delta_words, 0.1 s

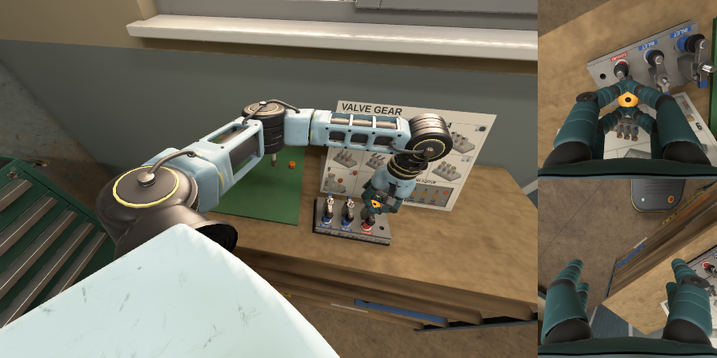R 416 260 -78, 0 100 0, -63 0 78, 112, tips 19 -66 131, 19 66 131, -19 66 131, -19 -66 131. L 284 449 286, 0 100 0, -85 0 53, 0, tips 20 3 130, 19 -4 130, -19 -3 129, -19 4 130. Base. Head 51 50. Camera 565, 0 77 64, 100 0 0

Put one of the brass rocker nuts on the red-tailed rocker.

R right 0 L down 3 cw 17t499496498i500509495m500508495r500491496 B500500500
